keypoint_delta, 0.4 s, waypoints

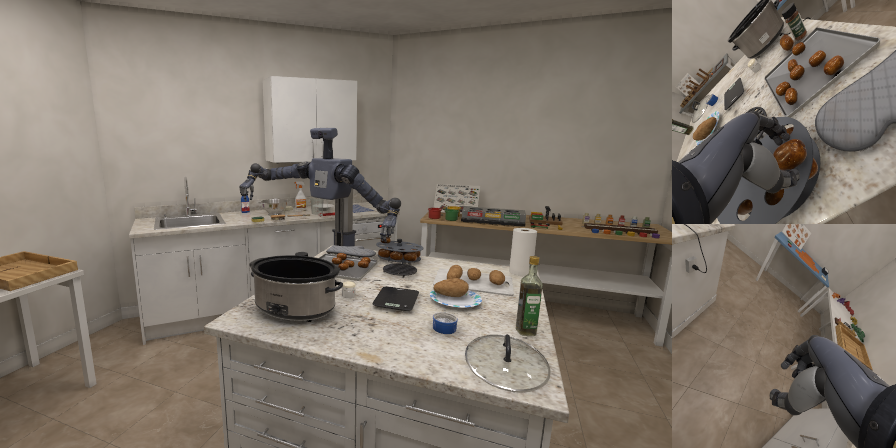R -593 427 2629, 0 100 1, -50 0 -87, 22, tips 15 21 124, 15 73 126, 7 43 74, -10 40 66, -21 39 59. L 297 604 2256, 0 100 -1, 46 1 89, 47, tips 15 -16 124, 24 -77 125, 7 -78 125, -10 -41 64, -22 -39 56. Base. Camera 715, 0 22 97, 100 0 0

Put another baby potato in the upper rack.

R500500500502500504498500496t500500500i500500500m500500500r500500500l500500499 L476441469484499511515499491t500500500i500499500m500499500r500501502l500501504 B500500500
